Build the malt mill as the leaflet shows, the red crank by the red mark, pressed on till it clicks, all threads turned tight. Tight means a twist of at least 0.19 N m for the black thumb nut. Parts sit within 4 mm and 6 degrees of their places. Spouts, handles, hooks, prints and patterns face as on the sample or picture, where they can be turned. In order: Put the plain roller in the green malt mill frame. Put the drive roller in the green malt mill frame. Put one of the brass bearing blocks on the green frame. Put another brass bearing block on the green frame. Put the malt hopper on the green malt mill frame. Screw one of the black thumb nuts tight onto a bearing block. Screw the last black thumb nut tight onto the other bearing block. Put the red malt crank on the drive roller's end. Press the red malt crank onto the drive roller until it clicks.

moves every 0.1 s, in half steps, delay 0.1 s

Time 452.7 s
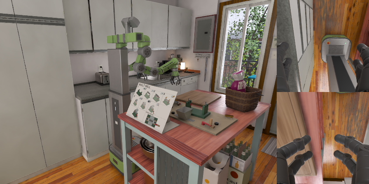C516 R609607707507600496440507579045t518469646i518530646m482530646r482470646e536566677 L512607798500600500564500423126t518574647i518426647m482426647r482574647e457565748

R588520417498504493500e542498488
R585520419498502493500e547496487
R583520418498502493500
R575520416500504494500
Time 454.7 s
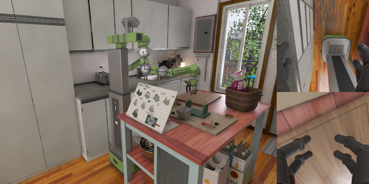C516 R630615642495599516464484592045t518469646i518530646m482530646r482470646e559560654 L513607797500600500564500423126t518574647i518426647m482426647r482574647e457565748

hold
hold
R497494456498522501500
R498488413493546502500
R498478394491556496500
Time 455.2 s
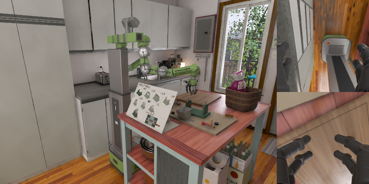C516 R630614637496599515474484595045t518469646i518530646m482530646r482470646e560560650 L513607798500600500564500423126t518574647i518426647m482426647r482574647e457565748

R497468398487556486500
R495458406483556477500
R493450416483554471500e459516491
R479452429484550473500e457518499 Le500496500
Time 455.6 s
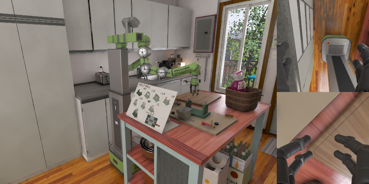C516 R631608616512599504513494599045t518469646i518530646m482530646r482470646e555563646 L513607797500600500564500423126t518574647i518426647m482426647r482574647e457565748

R463458445487546480500
R436472467492538490500
R413482486498532499500
R394492503502526507500
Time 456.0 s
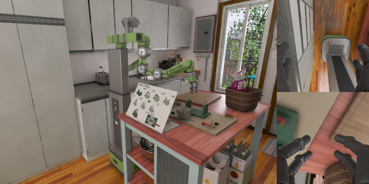C516 R624600606524597492540498592045t518469646i518530646m482530646r482470646e547566647 L512607798500600500564500423126t518574647i518426647m482426647r482574647e457564748

R383494513508522510500
R378496518509522513500
R378496518509522515500
R378498518509522515500
